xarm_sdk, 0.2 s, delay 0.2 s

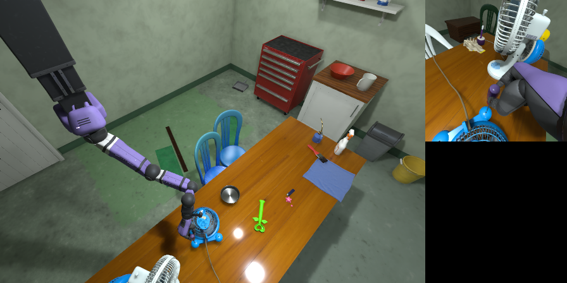R 632 101 993, 37 14 -92, 16 -98 -8, 1, tips 15 31 121, 16 63 122, 7 32 70, -8 28 64, -17 31 56. Base. Camera 967 -40 2238, -48 44 -76, 68 73 0
arm.set_servo_cartesian([632.1, 101.1, 993.2, -175.0, -22.9, 7.4])
arm.set_gripper_position(13)
arm.move_thumb(15.4, 31.4, 120.9)
arm.move_index(15.6, 63.1, 122.4)
arm.move_middle(6.6, 32.5, 69.9)
arm.move_ring(-8.0, 28.5, 64.5)
arm.move_little(-16.9, 31.1, 56.2)
base.move(0.0, 0.0, 0.0)

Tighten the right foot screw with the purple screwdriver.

arm.set_servo_cartesian([633.4, 102.2, 999.3, -175.9, -23.9, 33.3])
arm.set_gripper_position(0)
arm.move_thumb(19.8, 68.4, 100.1)
arm.move_index(23.7, 22.6, 103.2)
arm.move_middle(6.6, 31.7, 70.3)
arm.move_ring(-8.2, 28.6, 63.4)
arm.move_little(-16.4, 31.1, 57.0)
